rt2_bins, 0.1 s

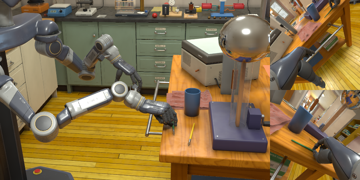R 727 4 783, 44 5 -90, 89 11 44, 0, tips 18 57 117, 22 70 125, 5 33 87, -9 35 63, -20 35 59. L 445 278 797, 0 0 -100, -100 0 0, 96, tips 15 12 123, 21 -106 124, 4 -106 125, -13 -107 122, -28 -104 102. Camera 1026 -1167 1463, -32 86 -40, 94 34 -2

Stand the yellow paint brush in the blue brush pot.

0 128 128 128 128 128 128 255 133 128 127 128 138 129 128 128 128 128 128 128 128 128 128 128 128 128 128 128 128 0 128 128 128 128 128 128 128 128 128 128 128 128 128 128 128
